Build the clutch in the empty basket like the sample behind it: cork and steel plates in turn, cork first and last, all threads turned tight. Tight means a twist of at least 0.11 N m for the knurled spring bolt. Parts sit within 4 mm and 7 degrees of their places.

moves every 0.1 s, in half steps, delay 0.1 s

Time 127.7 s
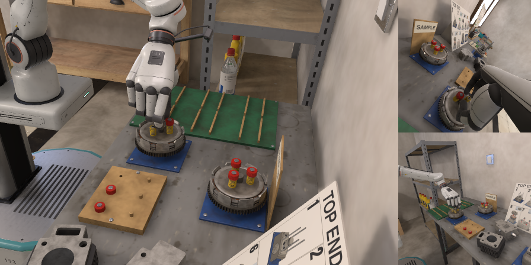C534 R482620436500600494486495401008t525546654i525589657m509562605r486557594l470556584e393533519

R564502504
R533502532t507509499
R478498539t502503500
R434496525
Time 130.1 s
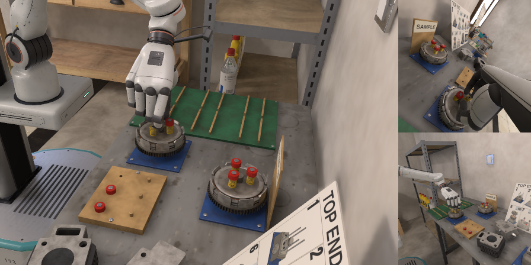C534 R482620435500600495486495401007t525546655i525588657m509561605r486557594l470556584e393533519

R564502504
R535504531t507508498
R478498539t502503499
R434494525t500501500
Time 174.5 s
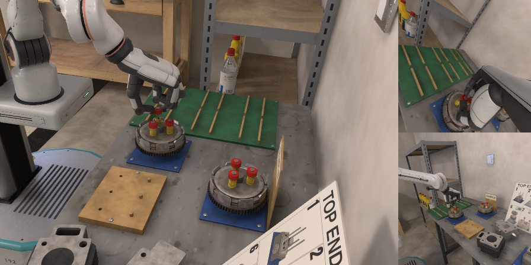C534 R480617443504600501595495531007t525546654i526584656m509564589r486561580l469560572e384533506

R500508500
R500506500
R499506503
R499506503
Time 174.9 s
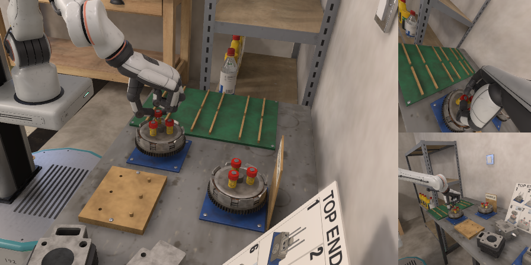C534 R480619443504600501595495531007t525546654i526584656m509564589r486561580l469560572e384534505

R498506501
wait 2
Rt500503499i500497499
Rt500499500i500499500
Ri500501500
Rt500498500i500502500
Ri500501500
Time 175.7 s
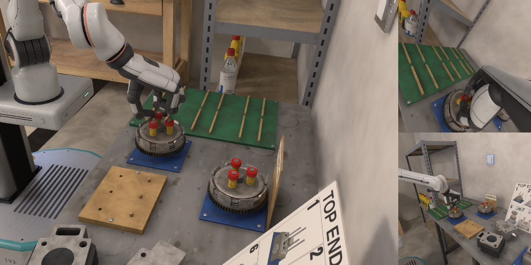C534 R480620443505600501595495531008t525545654i525585657m509564589r486561580l469560572e385534505

R498500501
R495498491t500501500
R487496473
R498496471i500499499
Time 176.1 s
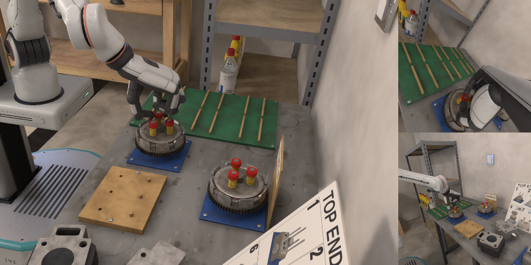C534 R480620442504600501595495531010t525544654i525587657m509564589r486561580l469560572e385534505

R521498489t500501500
R526500527i501497498
R505498563i501500500m500500501r500500501l500500501
R475496563i500501501
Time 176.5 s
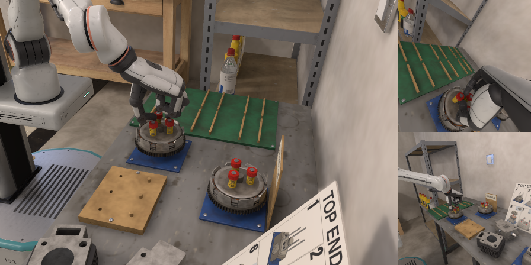C534 R482620440504600501595496531009t524544654i525586656m509564589r486561580l469560572e387535503

R457498535t505507499
R464498481i499502500m500499503r500499502l501499501
R494498439t500501500m500499507r500500504l501498505
R525500441t499499500m500498510r500497508l501497508
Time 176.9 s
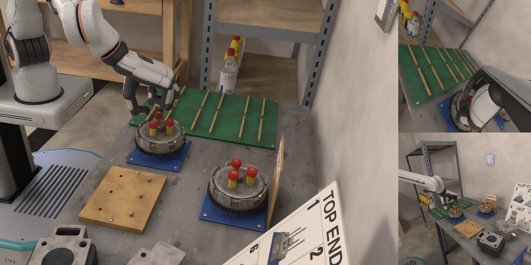C534 R476620447505600501595495531008t525546654i525587657m509564590r486561581l468560573e381532509

R541500457m500499508l501498506
R529502516500500500500i500495499r500497504l501498503
R505496563i500499500m500500503r500500503l501500502
R475494563r500500502l501500502
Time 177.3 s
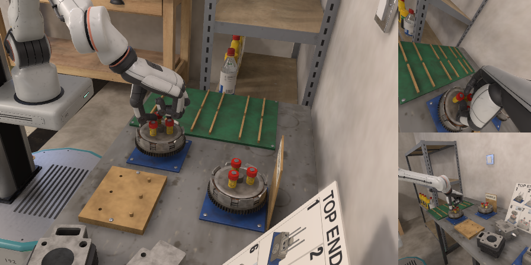C534 R482621440504600502595496531009t524544655i525588657m509562601r486558589l469556581e387535503

R457498535t504506499
R464500481r500500501
R494500439m500500502r500500502l500500501
R525500441l500499502
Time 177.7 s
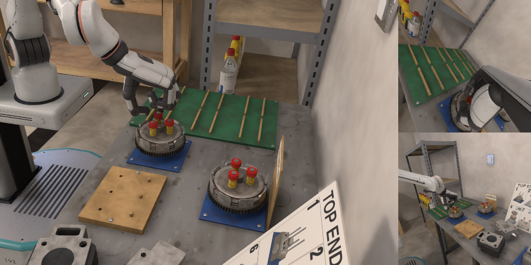C534 R476620446505600500595495531008t524546655i525588657m509562602r486558591l470556582e381532509

R540500460
R529502516t500499500i500495498
R503498564i500499500m500500501
R475496563
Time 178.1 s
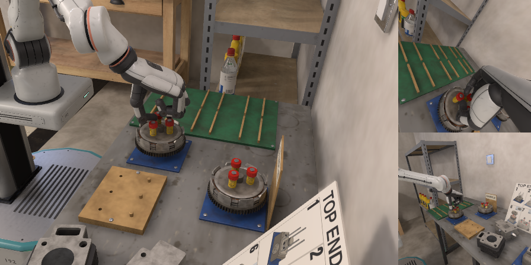C534 R482621439504600502595495531008t525546655i525588657m509561604r486558593l469555584e387535503

R457498535t504506499
R464498481r500499501
R494498439t500501500
R527500440
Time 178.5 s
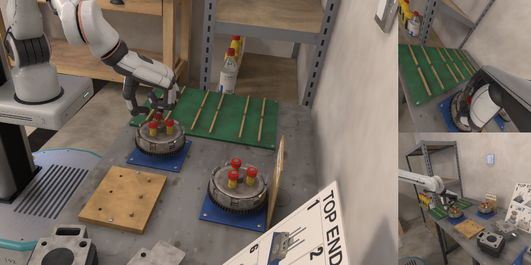C534 R476620446505600500595495531007t525546655i525588657m509561605r486557593l470555584e381532509

R538502461
R527502517i500495498
R504498562i500499499
R475496563
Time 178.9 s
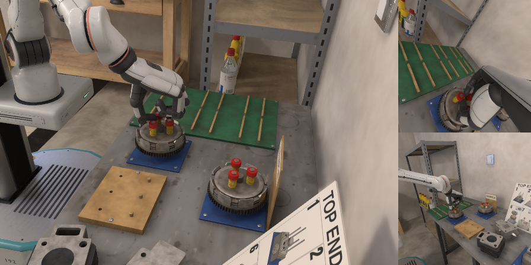C534 R482621439504600502595495531008t525546655i525588657m509561605r486557594l470555584e387535503

R457498535
R464498481t502503499
R494500439
R527502440t500500499
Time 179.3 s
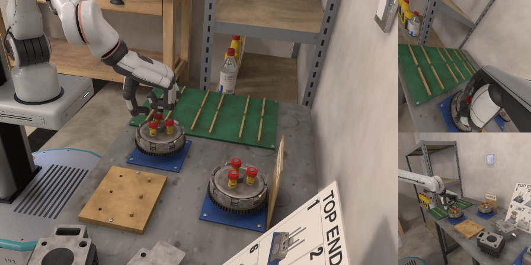C534 R476620446505600500595495531008t524546655i525588656m509561605r486557594l470555584e381532509

R540500456t499500500
R528504514i500496499
R505498563
R475496563
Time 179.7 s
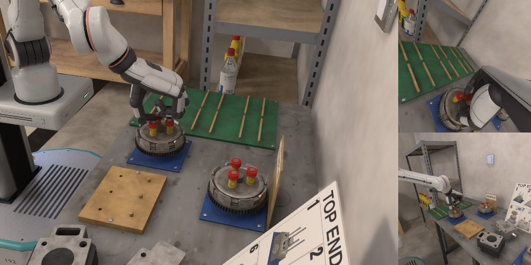C534 R482621440504600502595496531009t524545655i525588656m509561605r486557594l470555584e387535503

R457498535t505505499
R464500481t502503499
R496500438
R527502440
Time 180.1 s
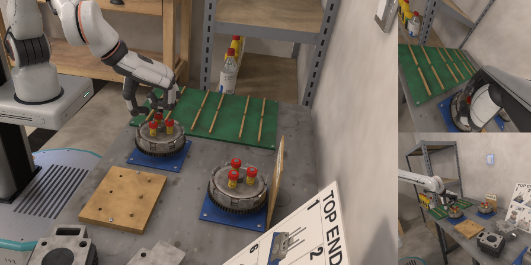C534 R476620446505600500595495531008t525546655i525588656m509561605r486557594l470555584e381532509

R540500456i499499501
R528504514i500496499
R505498563t499500500i500499500
R475496563
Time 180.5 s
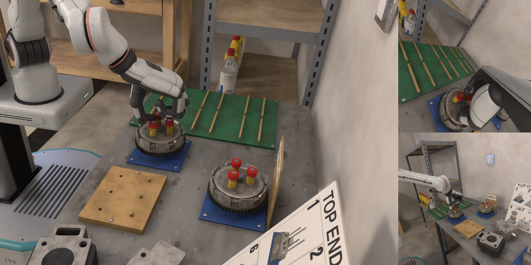C534 R482621439504600502595495531008t525546655i525588657m509561605r486557594l470555584e387535503

R456498536t504505499
R464498481t502503499
R496498438
R527502440
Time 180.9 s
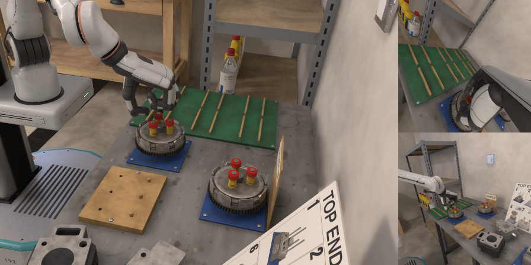C534 R476620446505600500595495531008t524546654i525588657m509561605r486557594l470555584e381532509

R538502457
R526504515i500496498
R505496563t499500500i500499499
R475494563
